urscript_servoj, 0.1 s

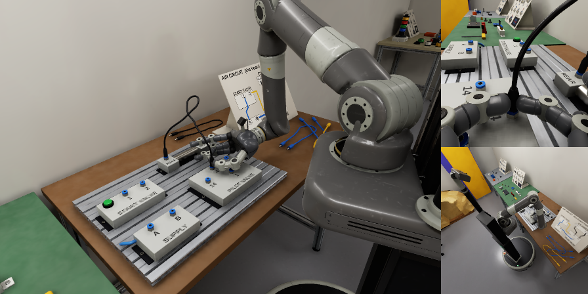R joints 39 60 -12 118 45 107 -123, 474 -98 79, 55 81 -22, 83 -56 0, 5, tips 0 -17 159, 30 95 177, 0 12 161, -30 95 176. Torso joints 780. Base. Camera 137 617 590, 34 -80 -50, -92 -39 -1
servoj([0.6761, 1.0524, -0.2139, 2.0512, 0.7921, 1.8701, -2.1527])
rq_move(246)
set_thumb([0.000, -0.017, 0.159])
set_index([0.030, 0.095, 0.177])
set_middle([0.000, 0.012, 0.161])
set_ring([-0.030, 0.095, 0.176])
set_torso([0.780])
set_base([0.000, 0.000, 0.0000])

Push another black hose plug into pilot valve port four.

servoj([0.6753, 1.0598, -0.2127, 2.0482, 0.7960, 1.8666, -2.1547])
rq_move(255)
set_thumb([0.000, -0.014, 0.157])
set_middle([0.000, 0.006, 0.158])
